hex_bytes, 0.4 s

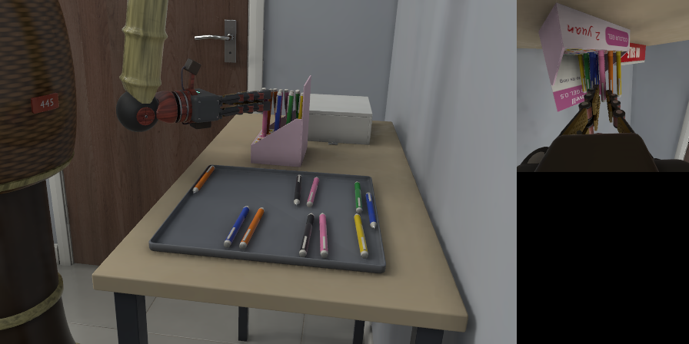R 7 218 1078, 84 2 55, -55 -1 84, 13. Base. Camera 347, 1 34 94, 100 -2 0

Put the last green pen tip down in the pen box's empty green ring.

8107A176B7C98567D5D0E800800800
